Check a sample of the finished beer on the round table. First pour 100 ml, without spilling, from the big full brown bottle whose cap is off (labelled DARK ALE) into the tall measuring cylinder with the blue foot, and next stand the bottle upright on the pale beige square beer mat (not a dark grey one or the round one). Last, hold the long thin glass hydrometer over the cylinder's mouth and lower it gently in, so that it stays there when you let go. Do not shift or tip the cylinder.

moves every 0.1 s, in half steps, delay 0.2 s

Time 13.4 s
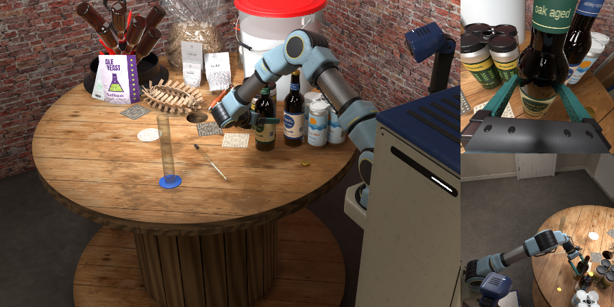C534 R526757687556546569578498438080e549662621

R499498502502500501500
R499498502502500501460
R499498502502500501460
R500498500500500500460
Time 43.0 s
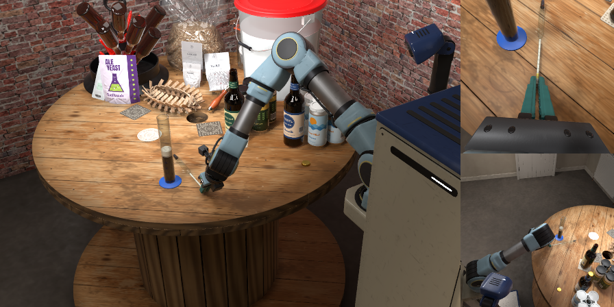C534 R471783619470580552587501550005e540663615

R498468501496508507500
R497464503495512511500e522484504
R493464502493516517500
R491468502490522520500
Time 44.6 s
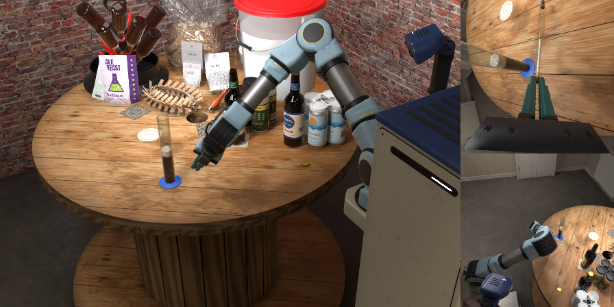C534 R465760620459579545583553483005e556656620

R491456504483526522500
R490450506483526522500
R485438508485526523500
R484430512485526523500e526482497
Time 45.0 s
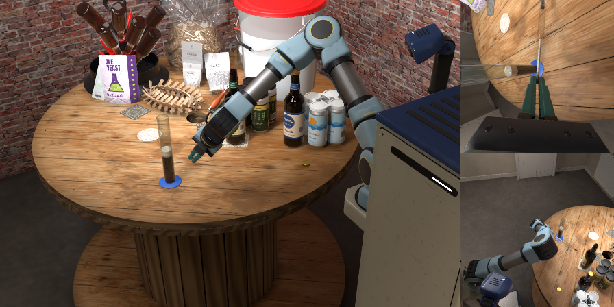C534 R463752621455578544568561460005e561655622

R482420512485526523500e526480495
R481412516485526523500e525476490
R479404517485526523500e522474487
R479402517483524522500e522476487
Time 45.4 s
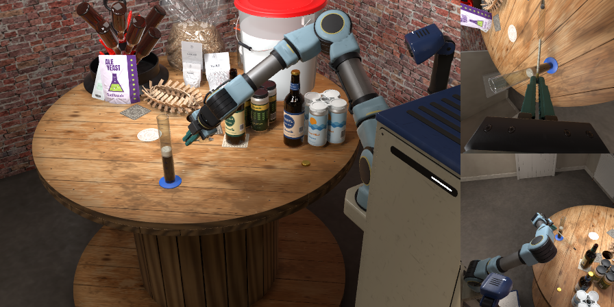C534 R459736624451575544547566441005e567651621

R479400517483524522500e520478489
R479400517482524522500e516480488
R477402514481524524500e513482489
R480408513481522524500e511486491
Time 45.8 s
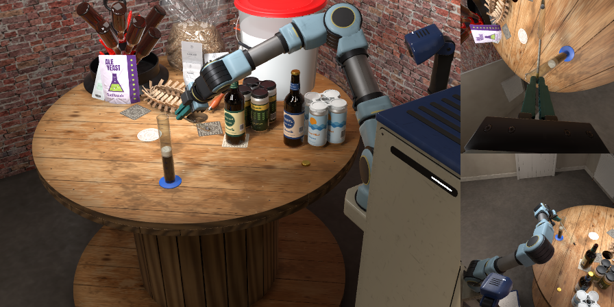C534 R454714628447572544523563426005e572646619

R482410512479522523500e508488492
R483416510479522523500e506490493
R483420510479522523500e504492495
R485424508480520521500e502492494
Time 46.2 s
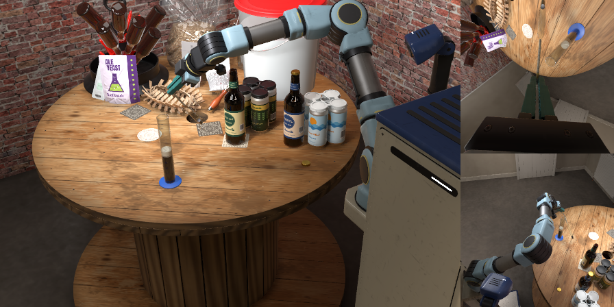C534 R450695631443570543499552414005e574643617

R486428506479520523500e500492494
R486430506479520523500e500492494
R488434507477522523500e498494493
R488436505477522523500
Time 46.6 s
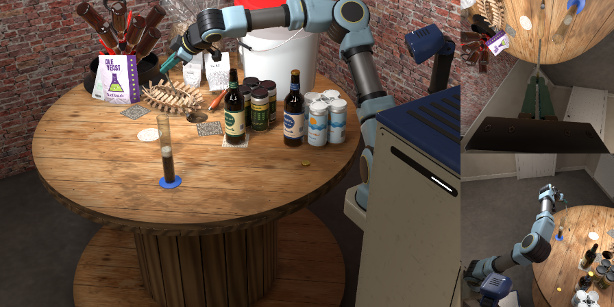C534 R446679633438567541478535409005e575641615

R491440504480520521500
R491444502480518521500
R491452502483516518500
R493462502486514515500e495498496
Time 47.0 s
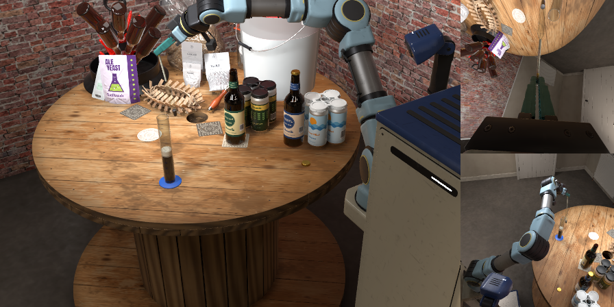C534 R443666634434563540459514410005e574639613

R498474501491510510500
R499484502494506507500
hold
hold
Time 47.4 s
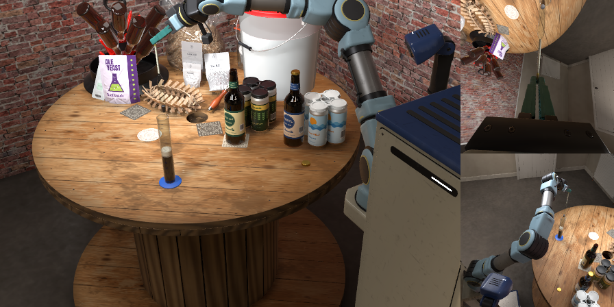C534 R442659634431561540450501413005e573638612

hold
R500500500
R498504499
R496512499
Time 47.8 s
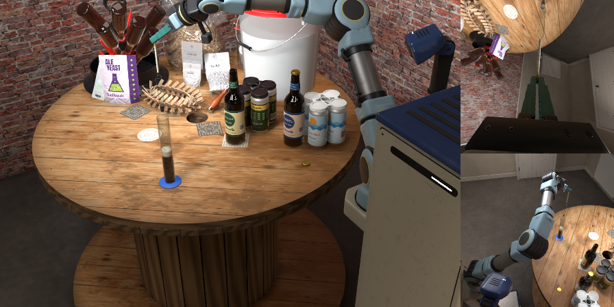C534 R442658634431560540450500413005e573638612

R496520499
R496528499
R498534499
R500542500e503512513
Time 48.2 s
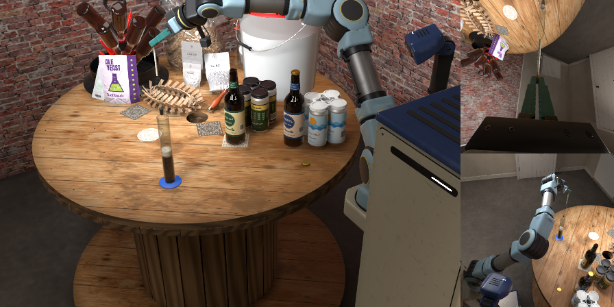C534 R441662634431560540450500413005e573638613

R500550500e504514516
R502556501e503514513
R502560499e503514511
R500564500e501514513
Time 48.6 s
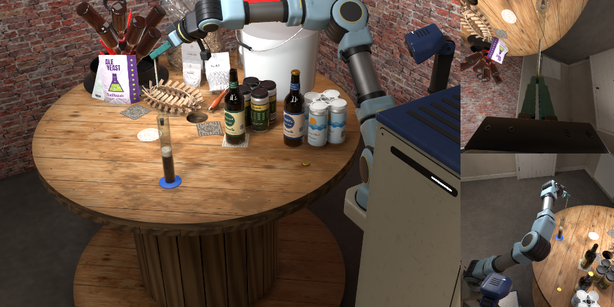C534 R440672635431560540450500413005e573640615

R500564500e498516514
R501566498e496518513
R501566498e496520513
R502566501e494522515
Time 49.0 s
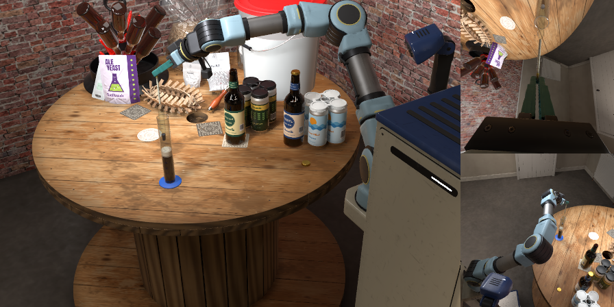C534 R440686635431560540450500413005e574644618

R502566501e493524517
R501564498e491524516
R502562501e489524516
R502554501e492524514
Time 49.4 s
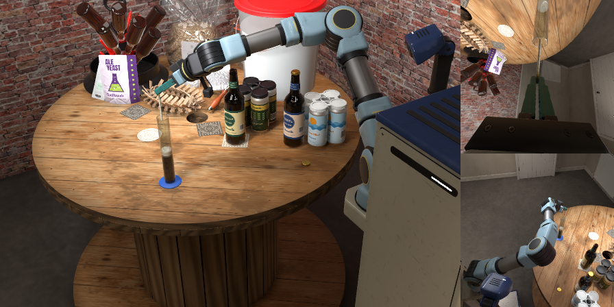C534 R440701634431560539450500413005e573648621

R502544501e492522512
R501534498e493518511
R501526498e493516509
R501522498
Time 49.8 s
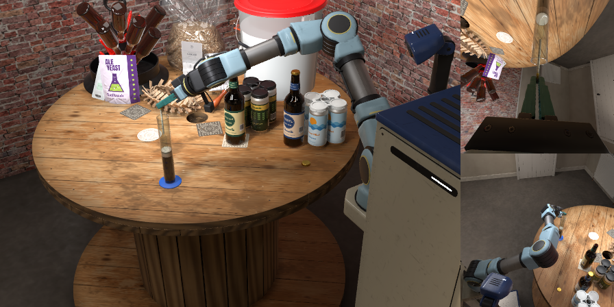C534 R440713635431561539450499413005e571654625

R502518499
R502512499502500501500
R502506501
R500502500
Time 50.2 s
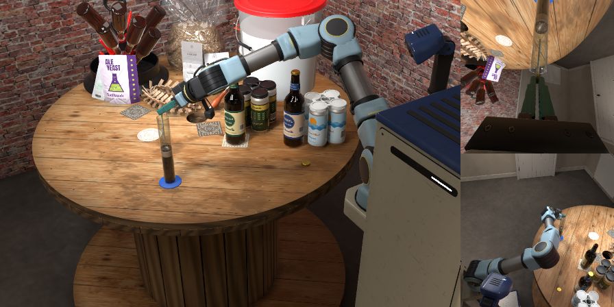C534 R440717634431560539450500413005e570656626

hold
hold
hold
R502498499500500500512
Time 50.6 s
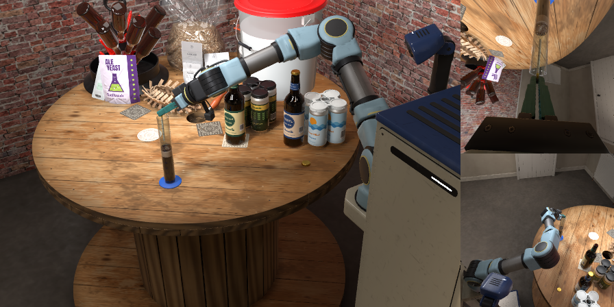C534 R440718634431560540450500413005e570657626

hold
hold
R500498500
R500496500500500500540
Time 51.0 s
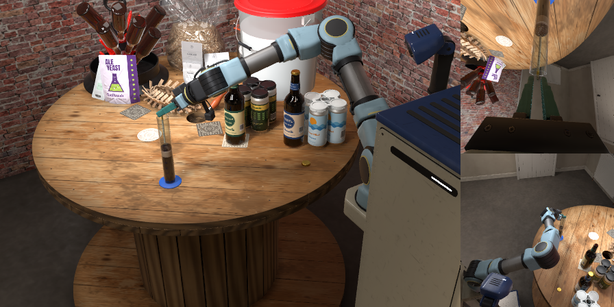C534 R441718634431560540450500413017e570657626

R503492497500500500540
R510482494500500500540
R517472490500500500540
R527460485500500500536
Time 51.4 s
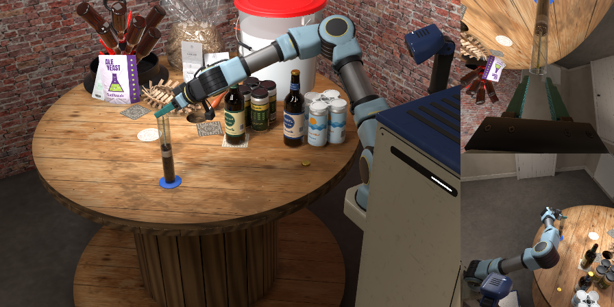C534 R441717634431560540450500413039e570657626

R539448478
R550442470e550456478
R557438466e557456474
R552444469e553458473
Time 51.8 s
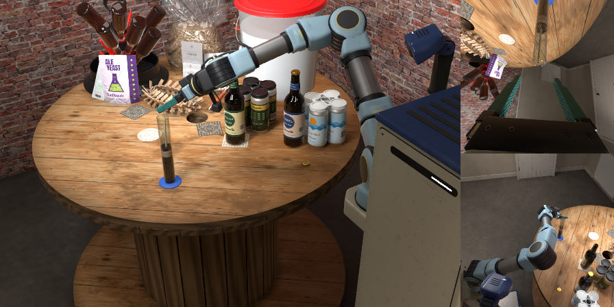C534 R448708630431560540450500413075e576649623

R535462477
R525474484
R521480485e518530526
R520480487e513584566
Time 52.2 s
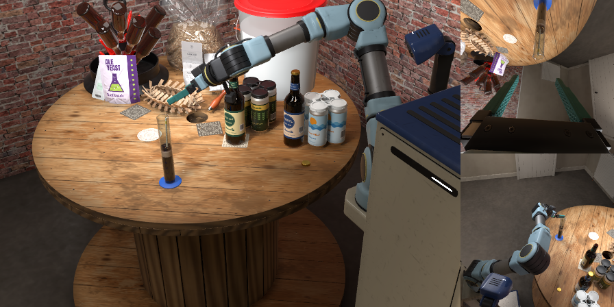C534 R457698624431560540450500413080e586641617

R519482493498500499500e509576557
R516484494e508536525
Re504510507
R502496499
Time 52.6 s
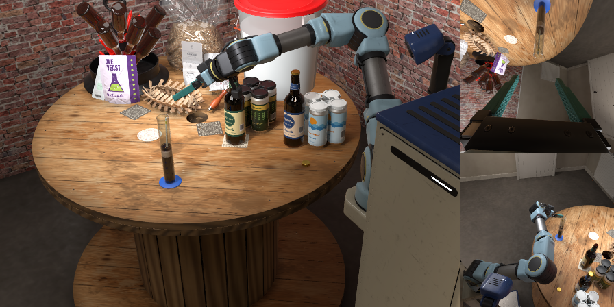C534 R461694622431560540450500413080e590652626

hold
hold
hold
hold
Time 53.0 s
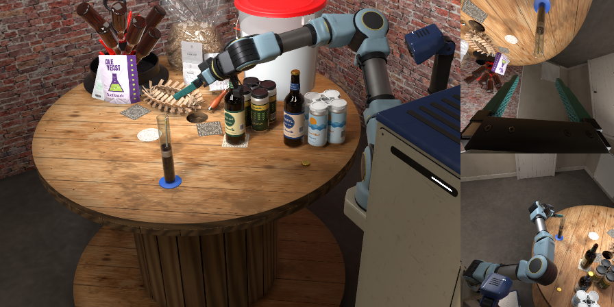C534 R462693622431560540450500413080e590653627

hold
hold
hold
hold
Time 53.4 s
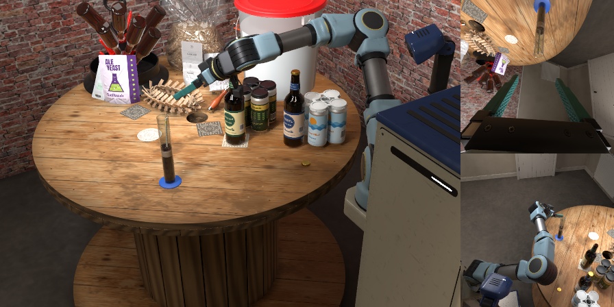C534 R462693622431560540450500413080e590653627

hold
hold
hold
hold
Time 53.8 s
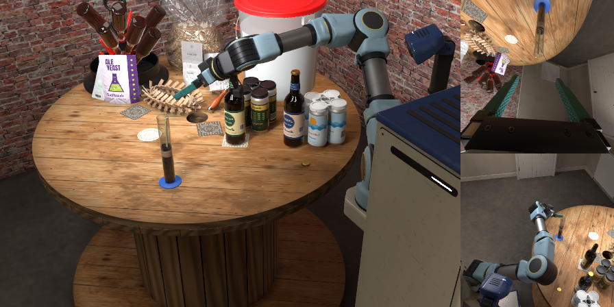C534 R462693622431560540450500413080e590653627

hold
hold
hold
hold
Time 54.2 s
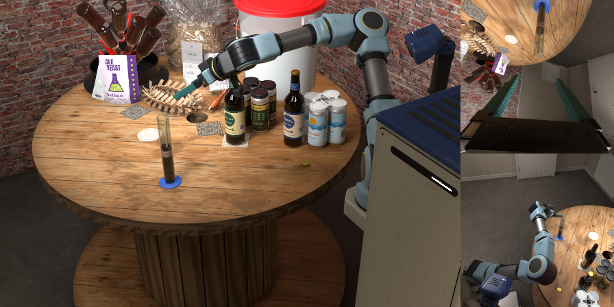C534 R462693622431560540450500413080e590653627

done
